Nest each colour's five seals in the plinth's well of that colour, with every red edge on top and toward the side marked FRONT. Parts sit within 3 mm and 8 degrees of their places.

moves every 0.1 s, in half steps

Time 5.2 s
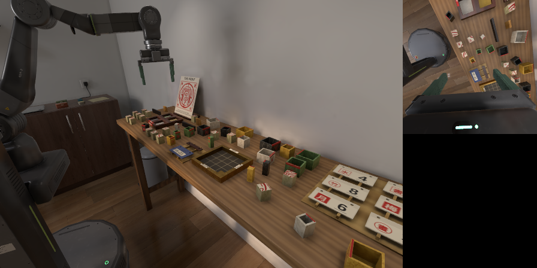C523 R454527457500600500593500536110e364460438

R497498501500500500460
R492510493500508500460
R481530481500520500460
R471550468500532500500
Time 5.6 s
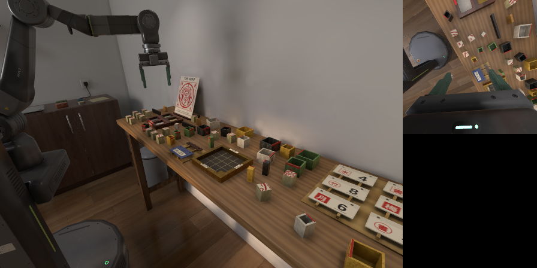C523 R452532454500600500596500527079e362459437

R465566462500540500460
R460574458500546500460
R459576455500548500462
R464566459498542499500
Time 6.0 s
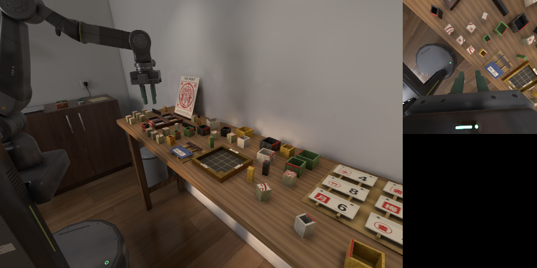C523 R444548445500600500600500492027e358456433

R471554468498534499500
R480534480500522500500
R490512492500510500500
hold
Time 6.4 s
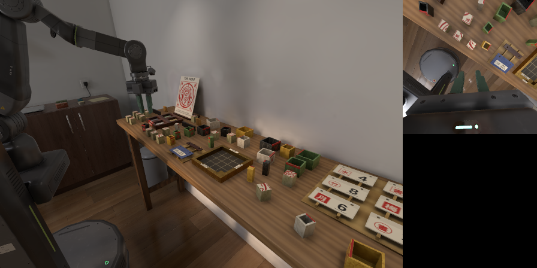C523 R441555441500600500598500478027e358455432

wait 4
R496498501
hold
hold
hold
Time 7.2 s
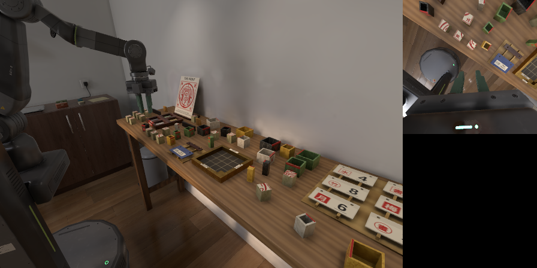C523 R440554441500600500598500479027e357455432

B498498500
B493494500
B487488500
B480482500
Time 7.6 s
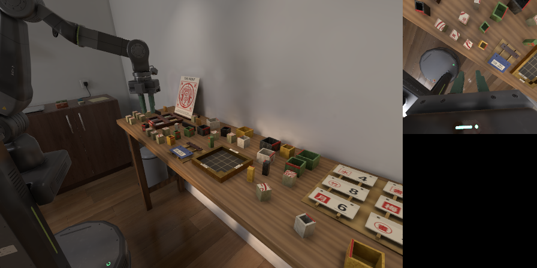C523 R445554439500600500598500479027e361455430

B473477500
B467472500
B462467501
B458463501
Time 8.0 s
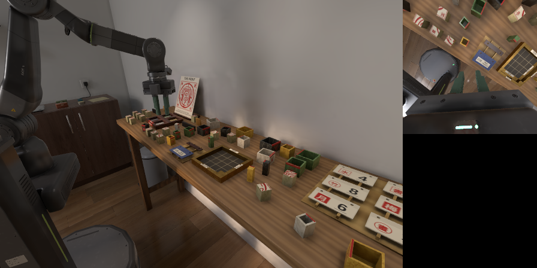C523 R463554430500600500598500479027e377455422

B455460500
B452457500
B450456500
B448455500
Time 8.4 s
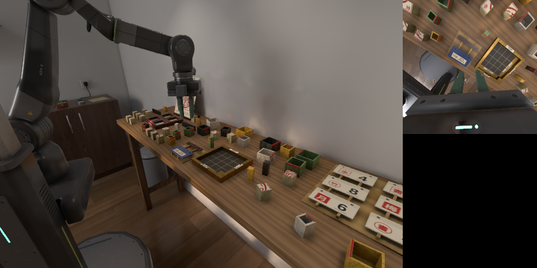C523 R488554417500600500598500479027e402455409

B448455500
B449455501
B451456501
B453458501
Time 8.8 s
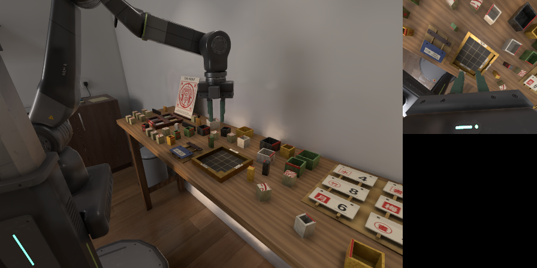C523 R515554404500600500598500479027e428455395

B456461500
B460465500
B465469500
B470474500
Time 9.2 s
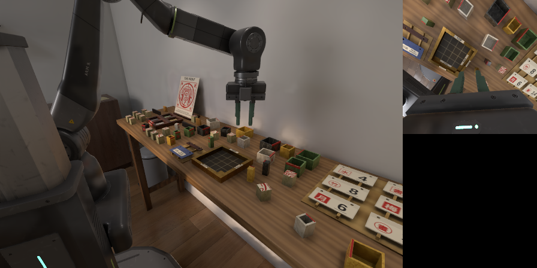C523 R535554393500600500598500479027e449455384

B476479500
B483485500
B489491500
hold
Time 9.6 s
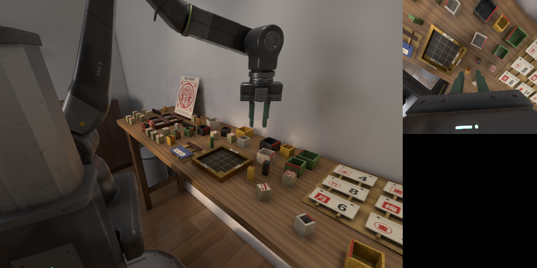C523 R542554389500600500598500479027e459455379

hold
hold
hold
hold
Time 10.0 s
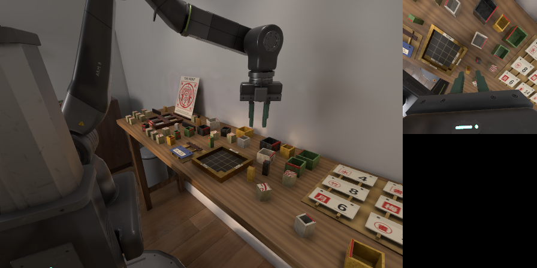C523 R542554389500600500598500479027e459455379

R491520490500510500500
R480542478500522500500
R474562467500534500500
R470572464500538500500
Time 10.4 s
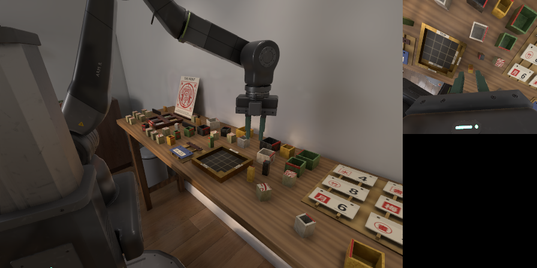C523 R538565384499600500592501461027e460456378

R474566467500534500500
R478552473499528497500
R483534481499520497500
R489520490500512500500
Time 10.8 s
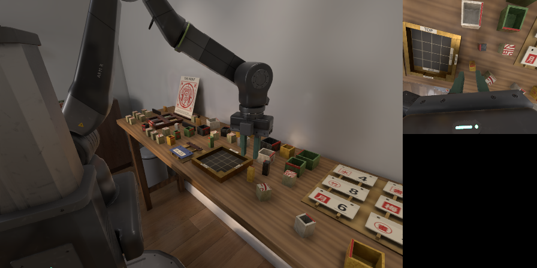C523 R534575379500600500584500445027e463457377

R495508496
R496502499
hold
hold
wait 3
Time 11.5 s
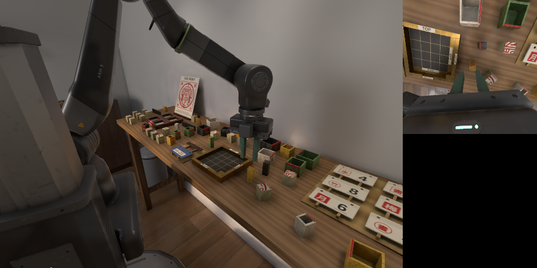C523 R534576378500600500583500444027e463457377

R507524498500504500500
R513548494
R508552494500502500500
R501536498
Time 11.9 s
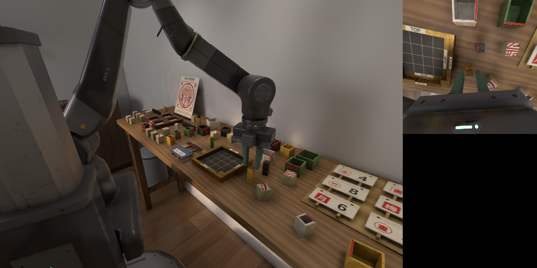C523 R536583377500600500581500442027e469461378

R497518501
hold
hold
R497498501500500500473
hold
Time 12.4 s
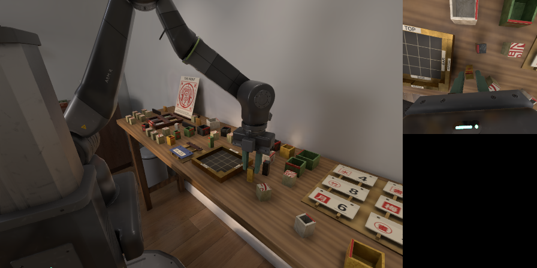C523 R536587377500600500581500442027e471462378

hold
hold
hold
hold
R497466501
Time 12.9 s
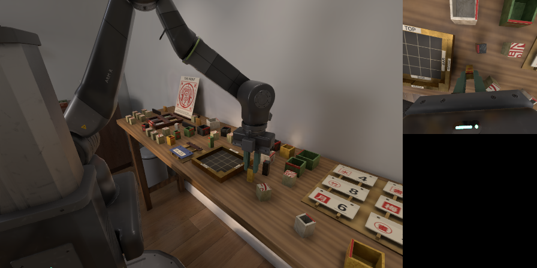C523 R536587377500600500581500442018e471462378

R494436504500504500500
R472424526500518500500
R446432551500536500500
R426456571498548499500
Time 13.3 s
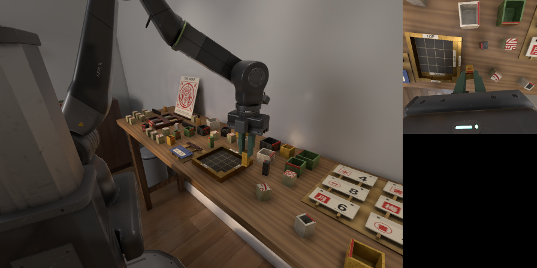C523 R530572383500600500572500431018e459455378

R414482580500556500500
R410496585500560500500
R410500585502562501500
R410500587502562501500
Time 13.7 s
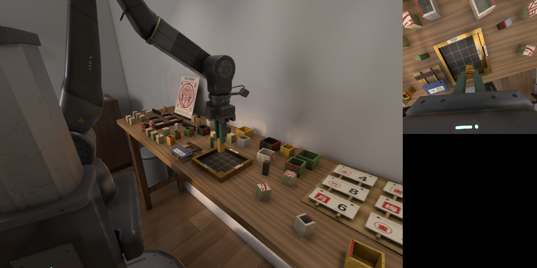C523 R512570401500600499536499407018e445450382

R410500585502560501500
R410500585500560500500
R410500587502562501500
R410500587502562501500
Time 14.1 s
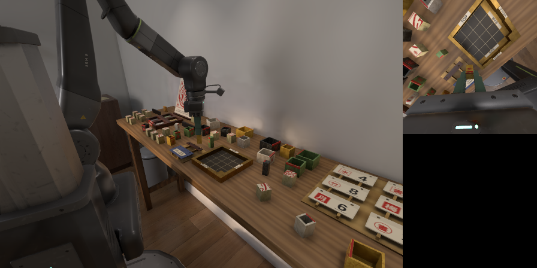C523 R492570420500600499490499400018e434448386

R410500585502560501500
R410500585502560501500
R413498583502560501500
R425498573502552501500
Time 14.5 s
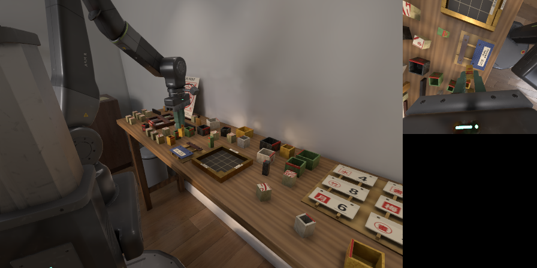C523 R475570436500600499452500412018e427447390

R441500558502540501500
R459500538502528501500
R475500523499518502500
R488500510
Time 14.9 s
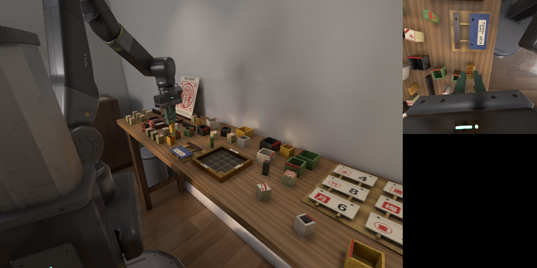C523 R464570447500600499429500429018e424448393

R495500502500502500500
hold
hold
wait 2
R501498498
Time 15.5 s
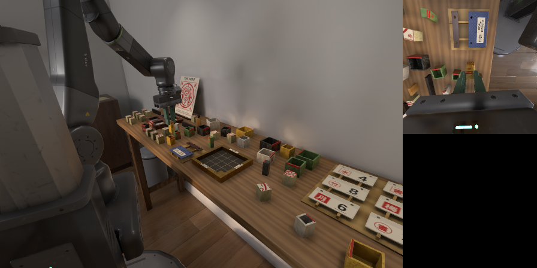C523 R463570448500600499429500430018e424448394

R501500498
hold
hold
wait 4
R487512506
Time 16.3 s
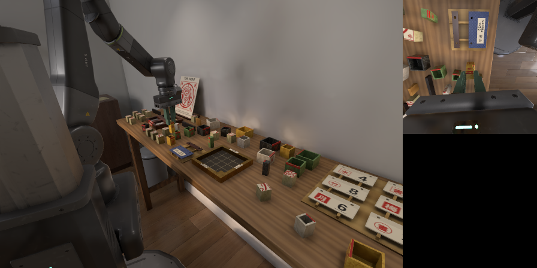C523 R463570448500600499429500430018e424448394

R478526515
R483528513
R492522504
R496520499
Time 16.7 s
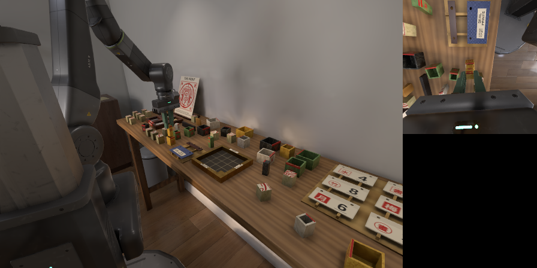C523 R460576450500600499429499430018e424450399

R498522499
R498530499
R498540499
R499540497
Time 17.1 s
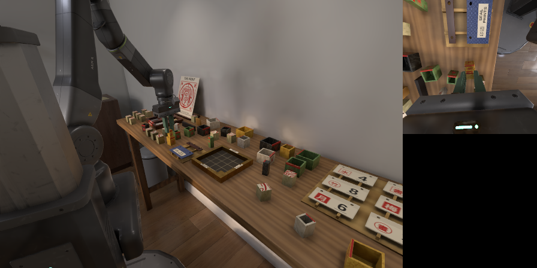C523 R460582450500600500429500430017e426451403

R499532497
R499526497
R499522497
R499522497500502500500
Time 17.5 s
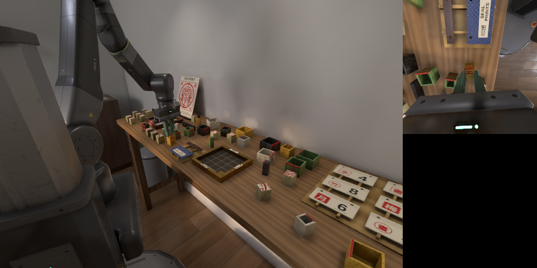C523 R460585450500600500429500430018e427453406

hold
hold
hold
R498508499
R498498499499500502520
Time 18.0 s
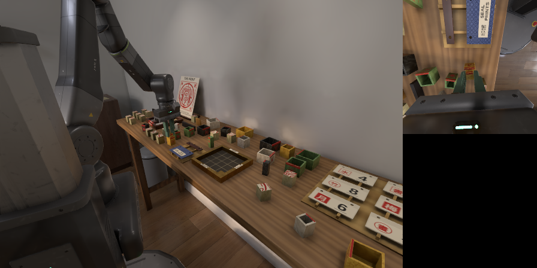C523 R460586450500600500428500430017e427453406

R499496497
R499496497500500500500
hold
R498500499
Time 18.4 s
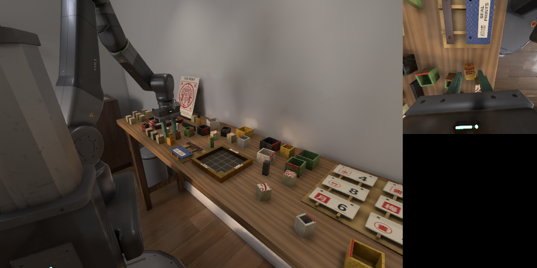C523 R460585450500600500428500430038e427453406

R498508499
R499516497
R499512497
hold
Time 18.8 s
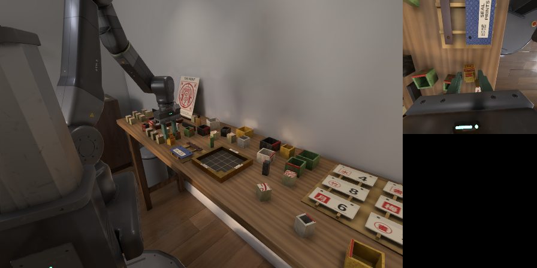C523 R460588450500600500428500430038e427454408

hold
R498498499500500500463
hold
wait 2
R501500498
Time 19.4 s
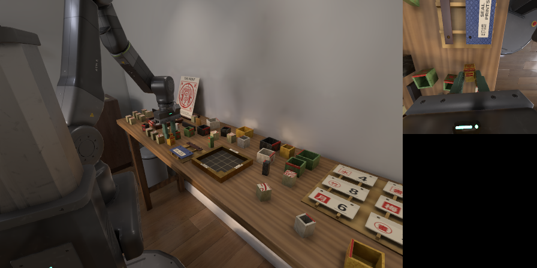C523 R460588450500600500428499430028e427454408

hold
hold
hold
R498468499
R505438498
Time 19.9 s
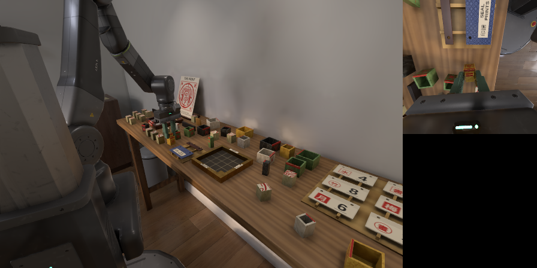C523 R460585450500600499428499430028e427453406

R532424488500490500500
R565430479500478500500
R595454472500468500500
R611480468500464500500
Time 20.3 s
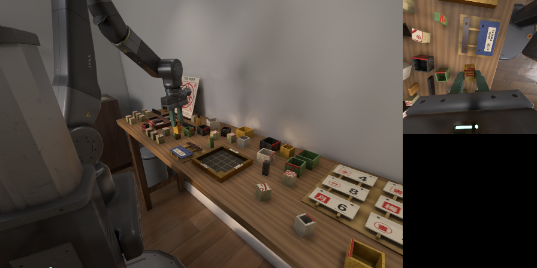C523 R470572447499600500437500423028e429449396

R616496467500462500500
R618500466501460498500
R617500465499460497500
R617500465499462497500
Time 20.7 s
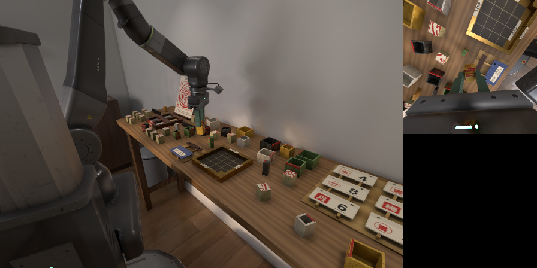C523 R499571439499600500465500406028e441453398

R617500465499462497500
R618500468501460498500
R616500467500460500500
R617500465500462500500
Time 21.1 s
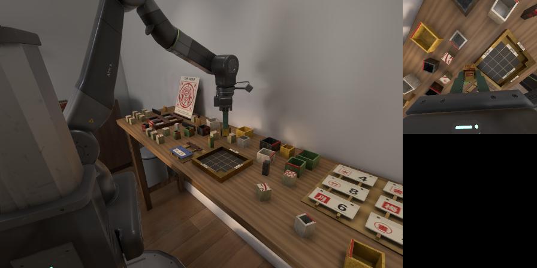C523 R525571431499600500494500400028e457459399

R617500465501462498500
R616500467501460498500
R615498469499460497500
R616498467499462497500
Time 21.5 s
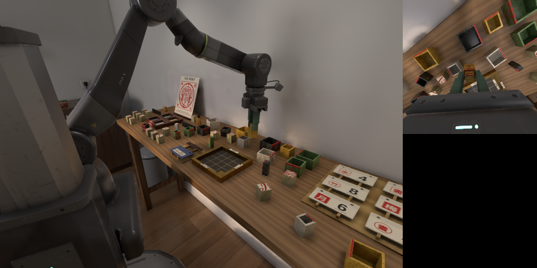C523 R548571425499600500520500402028e473469399

R614498466500462500500
R611500468500462500500
R595500472501468498500
R573498479501474498500
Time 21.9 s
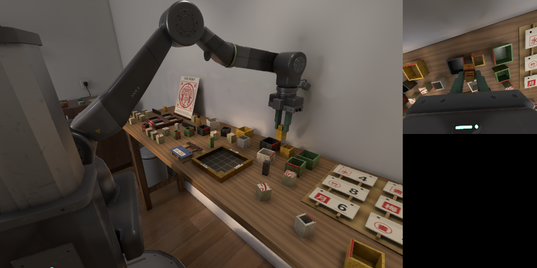C523 R575571417499600500549500413028e489484397

R550496486501482498500
R529498491501490498500
R512498496
R502498501498498499500
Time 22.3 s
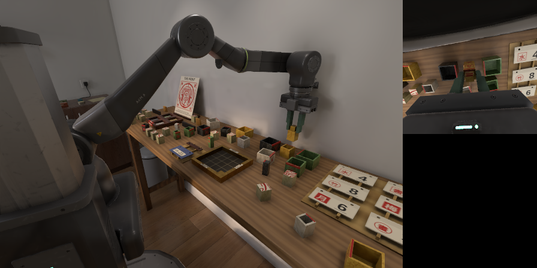C523 R583571415500600500557500418028e494490397

hold
R497498501500500500500
hold
hold
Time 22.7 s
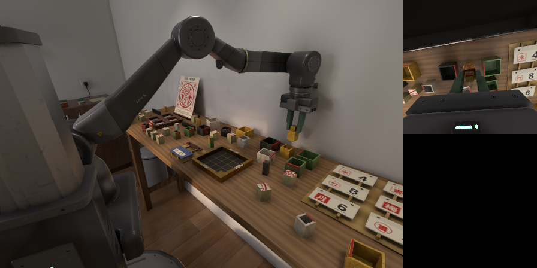C523 R583571415500600500557500418028e495491397

hold
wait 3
R495498502
hold
R497496501
